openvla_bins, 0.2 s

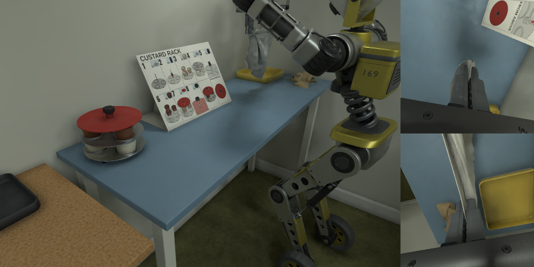R 369 -537 1329, 1 89 46, -78 -28 55, 2. L 209 -442 1149, 0 89 46, -79 -28 55, 2. Base. Camera 463, 0 -89 -46

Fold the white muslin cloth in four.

128 128 128 128 128 128 1 128 128 128 128 128 128 1 128 128 128
